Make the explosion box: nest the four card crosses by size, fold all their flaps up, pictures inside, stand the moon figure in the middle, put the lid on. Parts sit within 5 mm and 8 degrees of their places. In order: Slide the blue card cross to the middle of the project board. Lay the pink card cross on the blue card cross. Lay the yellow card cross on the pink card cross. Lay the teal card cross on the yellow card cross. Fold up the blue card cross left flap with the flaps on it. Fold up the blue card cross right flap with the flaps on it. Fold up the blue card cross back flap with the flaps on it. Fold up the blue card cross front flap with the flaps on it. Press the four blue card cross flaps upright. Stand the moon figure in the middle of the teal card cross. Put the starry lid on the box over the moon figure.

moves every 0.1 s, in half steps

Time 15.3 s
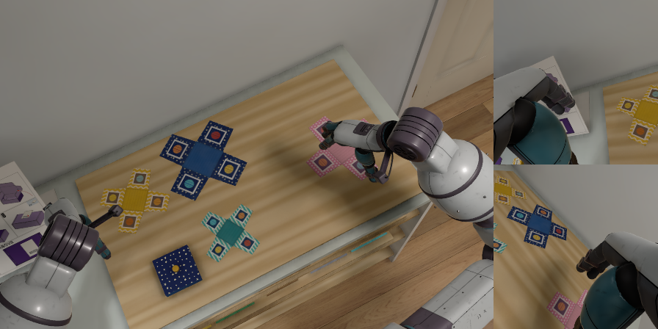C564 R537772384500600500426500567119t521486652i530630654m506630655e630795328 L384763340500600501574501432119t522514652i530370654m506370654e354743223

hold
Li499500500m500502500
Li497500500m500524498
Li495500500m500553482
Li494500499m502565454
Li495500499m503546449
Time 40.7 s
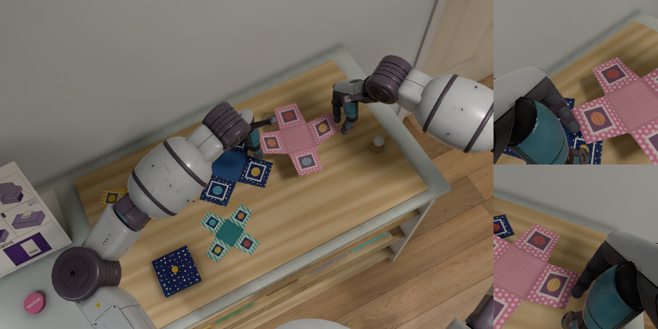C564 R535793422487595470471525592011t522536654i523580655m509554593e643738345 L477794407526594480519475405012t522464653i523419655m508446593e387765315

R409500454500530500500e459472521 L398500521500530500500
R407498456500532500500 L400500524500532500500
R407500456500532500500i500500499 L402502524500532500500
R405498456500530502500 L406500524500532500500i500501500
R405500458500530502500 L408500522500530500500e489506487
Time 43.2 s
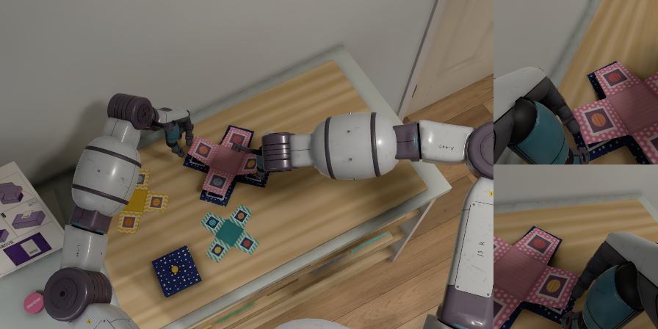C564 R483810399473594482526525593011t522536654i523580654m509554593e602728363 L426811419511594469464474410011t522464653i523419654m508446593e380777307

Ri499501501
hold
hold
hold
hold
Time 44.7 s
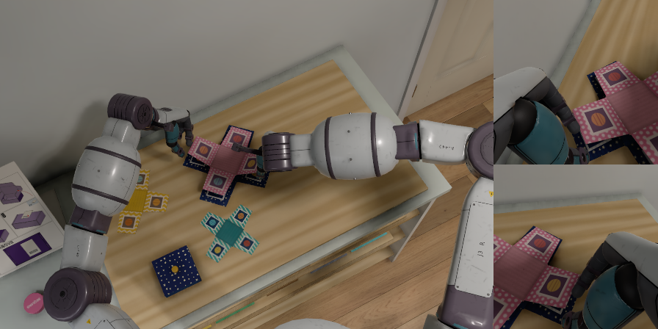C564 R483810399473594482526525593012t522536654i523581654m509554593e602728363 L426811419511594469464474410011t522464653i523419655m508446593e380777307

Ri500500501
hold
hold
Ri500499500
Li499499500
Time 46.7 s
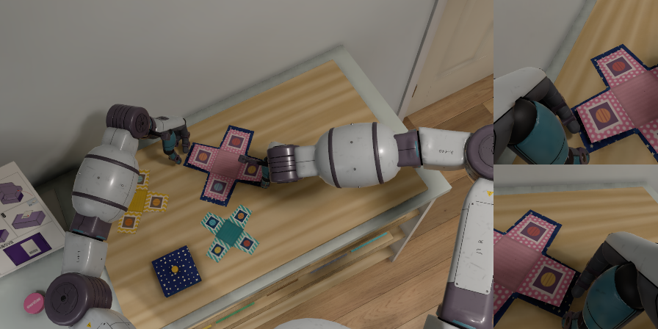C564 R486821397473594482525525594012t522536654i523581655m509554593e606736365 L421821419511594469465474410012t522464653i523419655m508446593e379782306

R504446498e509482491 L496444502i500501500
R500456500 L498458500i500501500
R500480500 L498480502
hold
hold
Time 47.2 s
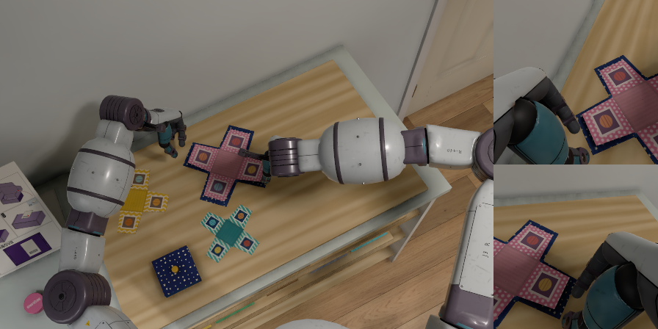C564 R486813397473594482525525594011t522536654i523581655m509554593e607733363 L421812420511594469465474410011t522464653i523420655m508446593e379778307

hold
R500498500
R502498500
R506496502
R512496507500502498500 L500500500
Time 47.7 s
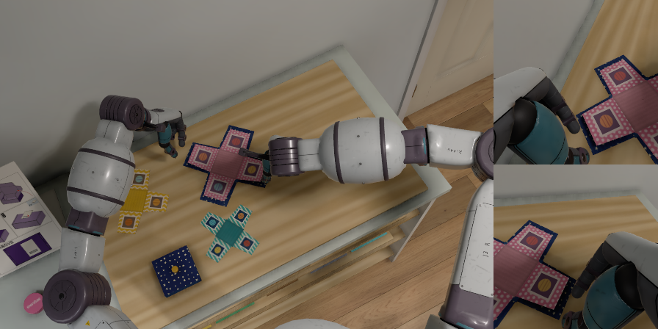C564 R487812397473594482525525594011t522536654i523581655m509554593e608733363 L421812420511594469465474410011t522464653i523420655m508446593e379778307

R517494509
R521492509502502498500
R525488512502504498500
R529486512504504496500e517482487
R533486514504504496500e517480485
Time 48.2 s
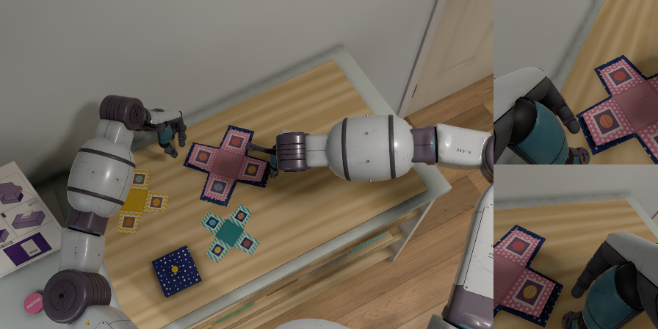C564 R493810400474595484528523593011t522536654i523581655m509554593e611731361 L421812420511594469465474410011t522464653i523420655m508446593e379778307

R539482515504504496500e523484483
R545482517502506496500e525484482
R549478517502506496500e528480478
R553478517504506496500e530480476
R555476518504506494500e532482476
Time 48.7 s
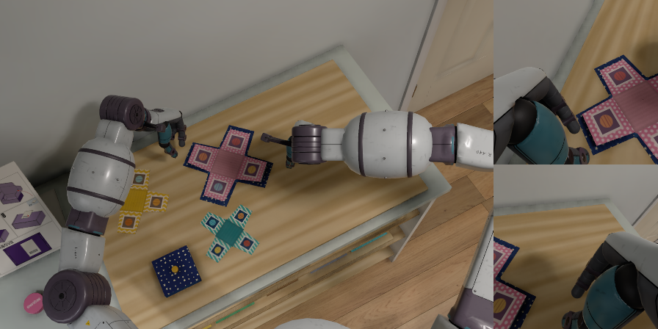C564 R504805404476596488533520592011t522536654i523581655m509554593e619726355 L421812420511594469465474410011t522464653i523420655m508446593e379778307

R559474518504508494500e534482474
R565474516502510494500e538482470
R567472514504510496500e540482467
R571472515504508496500e542484465
R575472513502508494500e545486463
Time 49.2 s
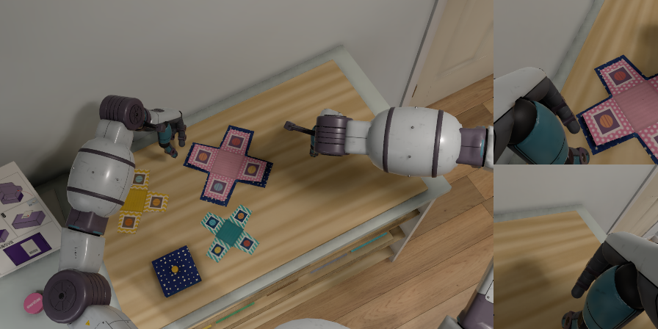C564 R522798409479598494541514590011t522536654i523581655m509554593e630722347 L421812420511594469465474410011t522464653i523420655m508446593e379778307

R578470509502510496500e545488461
R578472507502512496500e547490459
R580472505502510496500e545490457
R582472501502510496500e549494453
R584472497502512498500e549498451
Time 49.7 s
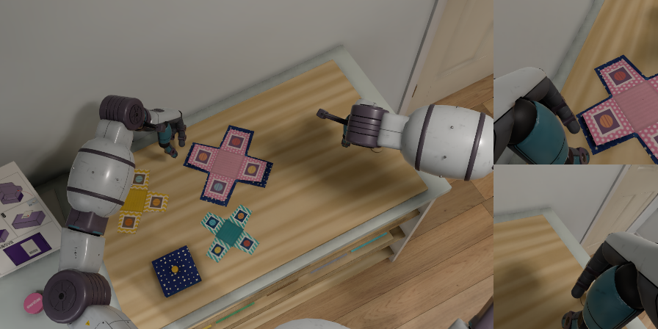C564 R541791411481598497549511587011t522536654i523581655m509554593e643720336 L421812420511594469465474410011t522464653i523420655m508446593e379778307

R582476495500512498500e551502451
R583480493500510498500e549508453
R581482489498510500500e549510451
R579484485498510500500e547510449
R577486483498510500500e545516451
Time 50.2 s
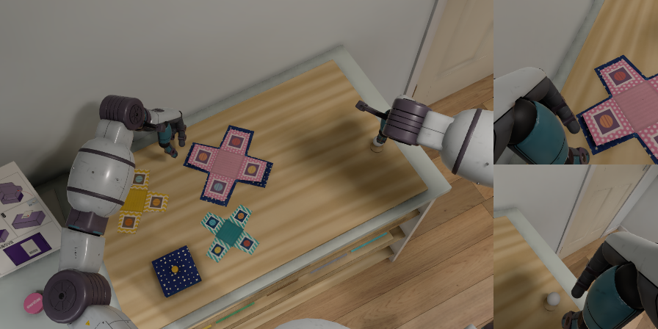C564 R564785409481598499557511581011t522536654i523581655m509554593e657723322 L421812420511594469465474410011t522464653i523420655m508446593e379778307

R573490483498508502500e545524453
R569494480496508502500e543526455
R565496480496506502500e539526456
R561496480496504502500e537528458
R557496482496504502500e533528462
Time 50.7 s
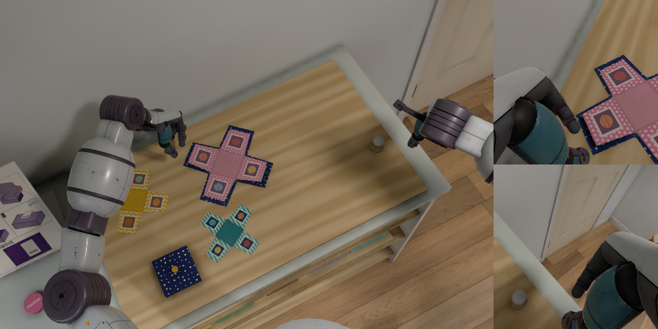C564 R582783404479598499562515577011t522536654i523581655m509554593e668730310 L421812420511594469465474410011t522464653i523420655m508446593e379778307

R553498481496502502500e530530464
R549500483496500502500e526528466
R547500485496500502500e522526469
R543500485494498500500e522526471
R541500485494496500500e520528475
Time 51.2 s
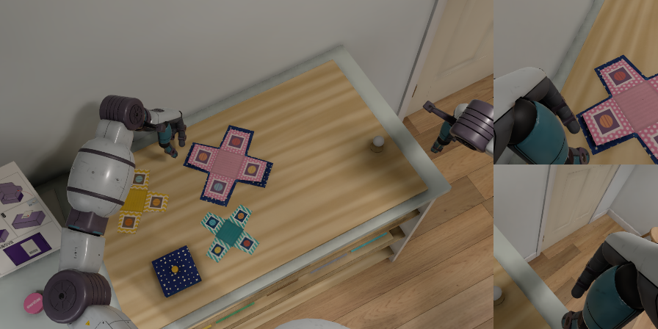C564 R597782399476597495562519576011t522536654i523581655m509554593e676739301 L421812420511594469465474410011t522464653i523420655m508446593e379778307

R537502486494496502500e518528477
R533502486496496502500e515528479
R531504486496494502500e515530479
R527504488494492502500e515532483
R523506489494492502500e511532491
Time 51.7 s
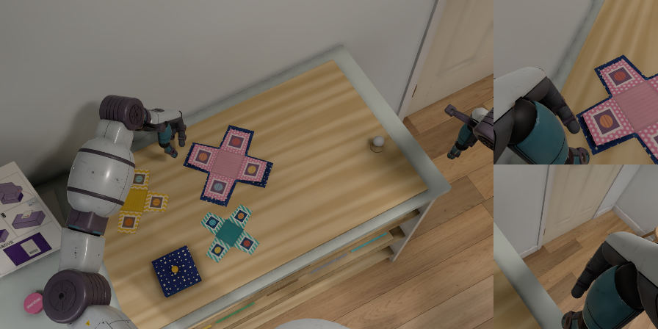C564 R606783395475596489558524578011t522536654i523581655m509554593e680748295 L421812420511594469465474410011t522464653i523420655m508446593e379778307

R519508489494492502500e509530493
R515510489494490502500e509530493
R511510491496488504500e506534496
R507508490496488504500
R503508492496488504500
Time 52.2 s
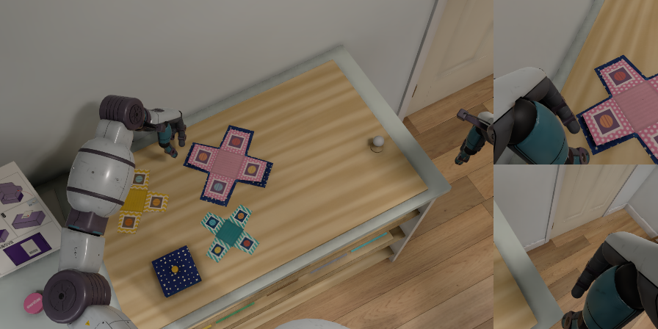C564 R609785392473595483549529582011t522536654i523581655m509554593e683758294 L421812420511594469465474410011t522464653i523420655m508446593e379778307

R500508494494488502500e504528502
R498508494496486502500e499528508
R494508494496484502500e499532510
R490506495496484502500e497532514
R490506497496484502500e495530518
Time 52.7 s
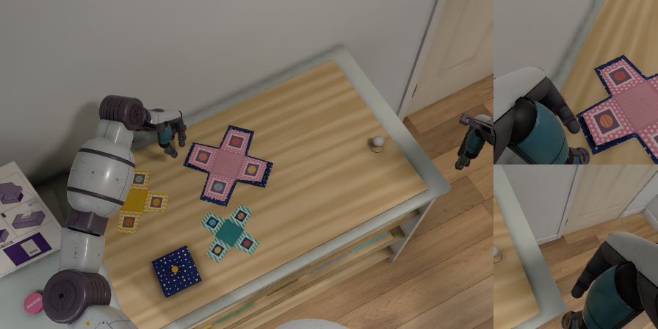C564 R609787390474593475537533587011t522536654i523581655m509554593e682766296 L421812420511594469465474410011t522464653i523420655m508446593e379778307

R486504499496484502500e495532516
R484504499498484502500e493528520 Le498496498
R482502499498484502500e495526520
R480500499498482502500e492524524
R480496501498482502500e490518525
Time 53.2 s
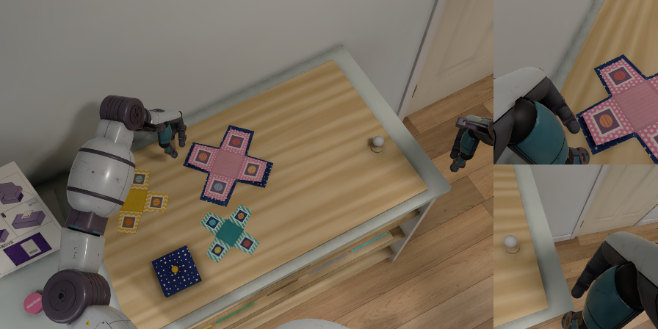C564 R605788390476592469523536590011t522536654i523581655m509554593e681773302 L421812420511594469465474410011t522464653i523420655m508446593e379777306

R480498501498484500500e493516522
R480498501498484500500e490514523
R478496503500484500500e488512525
R478494503500484500500e486510527
R478494501500484498500e486506527
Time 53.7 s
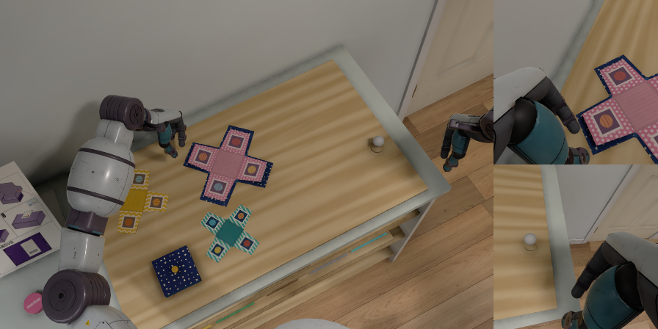C564 R600787390481592466511537592011t522536654i523581655m509554593e678776308 L421812420511594469465474410011t522464653i523420655m508446593e379777307

R480492501500484498500e488504523
R480492501500484498500e486504525
R480492501500484500500e486500523
R480492501500486498500e489498521
R480492501500486498500e489498521
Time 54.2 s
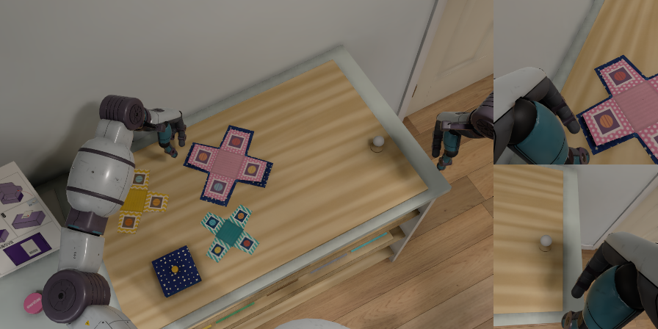C564 R594785390488592463497537593011t522536654i523581655m509554593e675777314 L421812420511594469465474410011t522464653i523420655m508446593e379778307

R480490501500486498500e486498523
R482490501500488498500e489496519
R484490501500488498500e489498519
R486490501500490498500e491494515
R486492501500490498500
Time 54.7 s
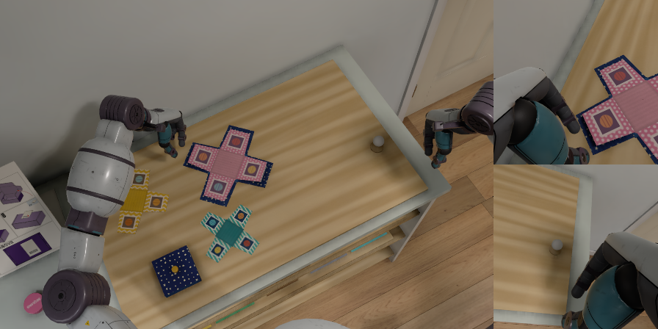C564 R590782390495592462487537592011t522536654i523581655m509554593e672776319 L421812420511594469465474410011t522464653i523420655m508446593e379777306

R486490499502490498500
R488492499500490498500e493496512
R490492501500492498500e491492513
R490492501500494498500e493496512
R490494499502494498500e493496510
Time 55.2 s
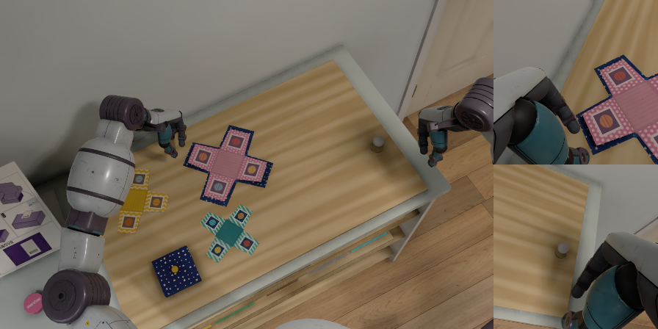C564 R587780390499593463480537591011t522536654i523581655m509554593e669775323 L421812420511594469465474410011t522464653i523420655m508446593e379778307

R492494499502494498500e498494504
R494496500500496498500
R496496500500496500500
R496496500
R498498500500498500500
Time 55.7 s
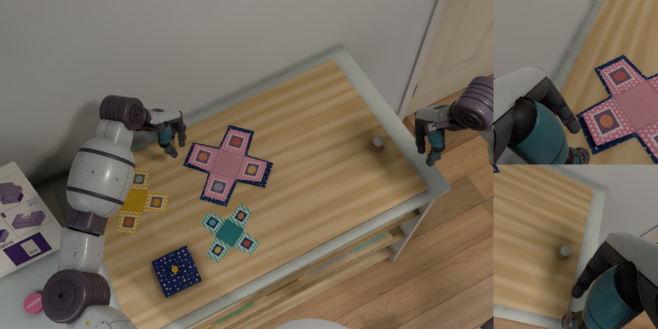C564 R586779390502593463477536590011t522536654i523581655m509554593e669774324 L421812420511594469465474410011t522464653i523420655m508446593e379777306

R498498500
hold
hold
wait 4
R500500498
hold
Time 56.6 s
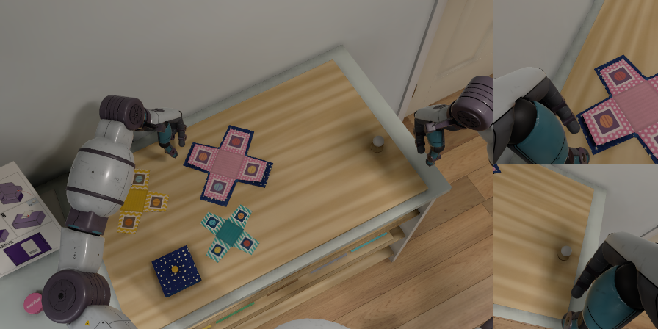C564 R585779390502593463477536590011t522536654i523581655m509554593e668774324 L421812420511594469465474410011t522464653i523420655m508446593e379777306

hold
hold
R456510497 L491500489504492500500t500504501i500496500
R410520492e463512552 L479500479506482500500t500507501i499493500
R387524489e452514563 L470502474506478498500t500510500i499490500
R387522487500500500500e444512564 L472504474506478498500t500511500i499490500
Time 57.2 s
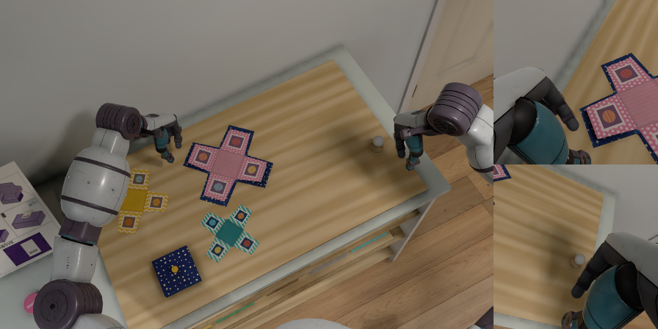C564 R571782388502593463477536590011t522536654i523581655m509554593e662776333 L417812416514595473475477406021t521471654i523413655m508446593e374779300

R390522489e444514562 L475500476506478500500t500511500i499489500
R394524489498500502500e440516562 L478500474506480500500t500511500i499489500
R394524489e442500556 L476500474506480500500t500511500i499489500
R390524489500500502500e440488552 L473498476506478500500t500511500i500490500
R393522487500502502500e436494552 L474502474506478498500t500511500i500490500
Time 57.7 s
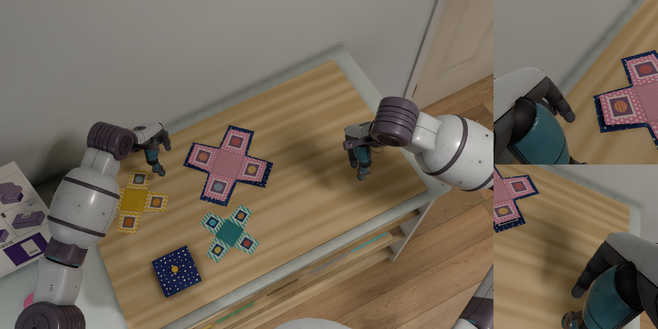C564 R542788386502593462477537590011t522536654i523581655m509554593e646777349 L411812410518597482494483402047t521488654i521395655m508446593e365779288

R393522487e430508554 L474502474506480500500t500511500i500489500
R392524489e422506553 L475502476506480500500t500509500i500492500
R392524491500500502500e429484545 L475500476504478500500
R392524489e431482542 L476500474504478500500
R395522487e423492541 L476500472506480500500
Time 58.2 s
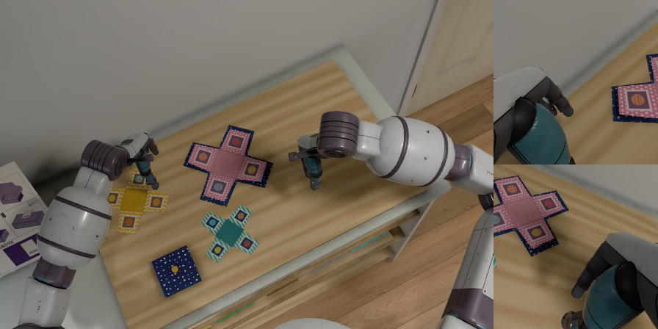C564 R513794383501592462477537590011t522536654i523581655m509554593e625775362 L404813404521597490513487402065t521501654i521384655m508446593e359779277

R394524489500500502500 L476502474506480500500
R392522491500502504500 L473500476506478500500
R392524489 L475500476506478500500
R392524489e404506530 L478500474506480500500
R393524487e408504524 L478500474506480500500
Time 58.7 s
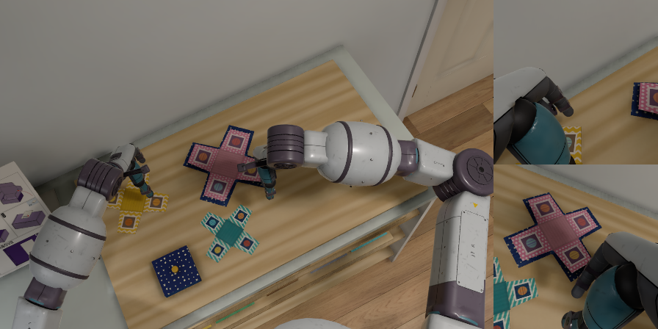C564 R485800380499592461477538590011t522536654i523581655m509554593e600777372 L398813398521598500532493406065t521501654i521384655m508446593e355780266

R393522487e406506520 L476502474506478500500
R394522489e405506516 L474500474506478500500
R394526489500500502500e405508512 L476504474504480500500
R392524491500502504500e405506508 L475500476506480500500
R392524489e404506502 L477500476506478500500
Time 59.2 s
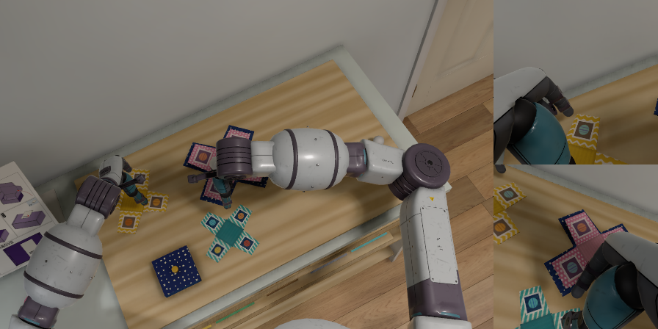C564 R456807377498592460477538590011t522536654i523581655m509554593e574778376 L391813391520597510550498413065t521501654i521384655m508446593e352780256

R392522489e404506498 L478500474506478500500
R400520489e410506494 L479498477506480500500
R438516494502500502500e446506496 L485504483502488500500
R478504499
R502500502
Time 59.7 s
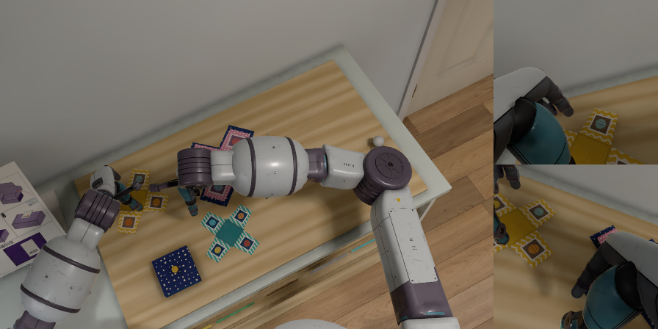C564 R436811375498592461477538590011t522536654i523581655m509554593e556779375 L387813387519597516561501421065t521501654i521384655m508446593e351780250

hold
hold
hold
R498500500 L496500500
L496500498
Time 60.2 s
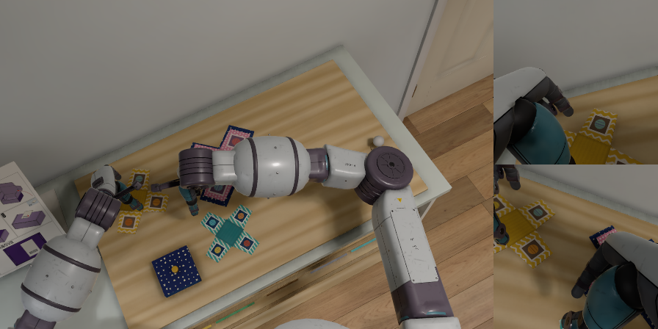C564 R436811375497592461477537590011t522536654i523581655m509554593e556779375 L387813387519597516561501421065t521501654i521384655m508446593e351779251

R500500500
hold
hold
L498534500
L496566500
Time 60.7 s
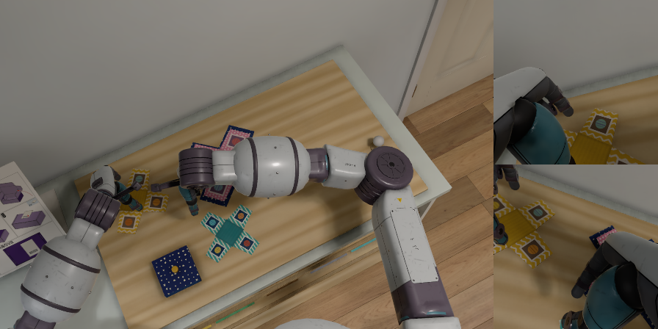C564 R436811375497592461477537590011t522536654i523581655m509554593e556779375 L387813387519597516561501421065t521501654i521384655m508446593e351780250

L496570500e500514494
L498550500500498500500
L500532500
L502524498
L500512500
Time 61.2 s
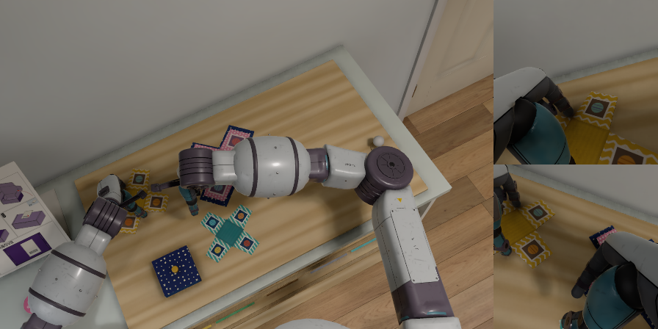C564 R436811375497592461477537590011t522536654i523581655m509554593e556779375 L386827387519597516562501421066t521501654i521384655m508446593e351783249

hold
Li500499500
Lt500495500i500504500m500500498
L502510498t500489501i500510501m500501496
R506498502 L513508491502494502500t500477501i501521501
R512496505 L527508482502486502500t501466499i502531499m500500496
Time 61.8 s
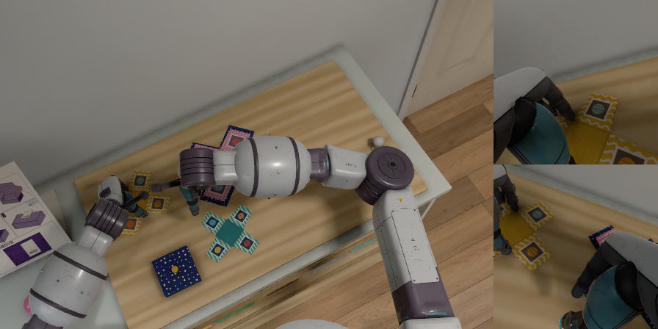C564 R437810375497592461477537590011t522536654i523581655m509554593e557779375 L388827385518597516564501423049t520492654i522399656m508446589e351783249

R522494507 L542510471500480500500t502471498i502524498m500500496
R525494512 L554512465500474500500t502482498i501515498m500500496
R529492512 L561512460500470502500t501492499i501509499m500500496
R527490510 L561510460500472502500t500501500i500502500m500500496e505502522
R524492508 L550510465498476502500t499509500i500495500m500500496
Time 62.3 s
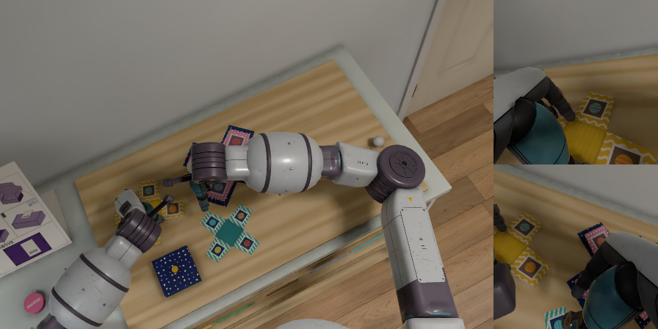C564 R444808377497592461477537590011t522536654i523581655m509554593e563779376 L401827376514597521580501440045t523486654i522395655m508446583e351784251

R518496507 L538508472498482502500t499511499i500493499
L523506485t499511499m500500501
R502500502 L508500495i500496499m500500508
L502490498t499505500i499497500m500498509
R498500500 L498478500t500496500i500503500m500499509
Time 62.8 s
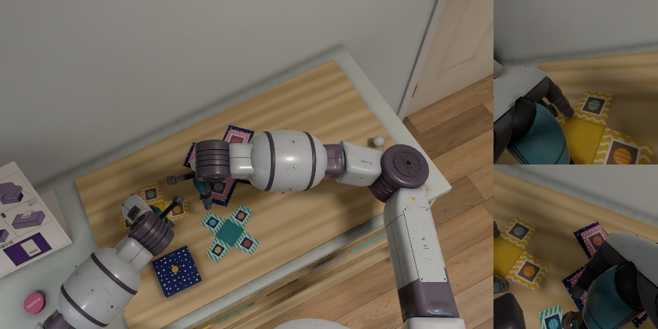C564 R446808378497592461477537590011t522536654i523581655m509554593e565779376 L405826373513597521583501445060t521497653i521387654m508446588e352784254

R494502498 L484470497494512498500t500491500i500507500
R490504495 L468466492486526497500t500488500i500510500
R486504495 L459464489484532495500t500488500i500510500
R486504495 L459466487484534495500t500489500i500511500
R488506497 L459468489484532495500t500490500i500511500
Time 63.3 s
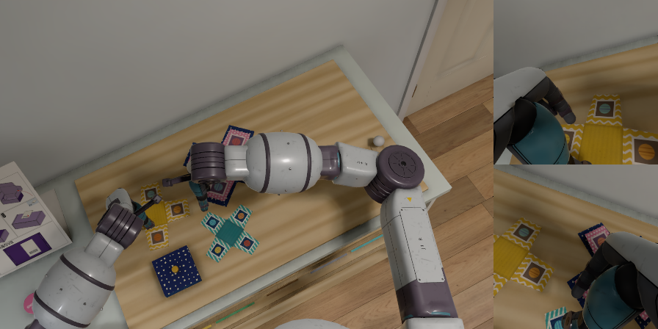C564 R443809377497592461477537590011t522536654i523581655m509554593e563779376 L396817370519598505567491427036t521480653i521402655m508445593e350780247

R488506497 L461472489484532495500t500491500i501511500
R488506497 L463480490486532493500t500492500i501511500e497484482
R486504495 L463486490486534493500t500491500i501511500e497488486
R486504495e490498499 L461490489484534495500t500491500i500504500e498490496
R486506495e490498499 L461494489484532495500t500498500i500504500
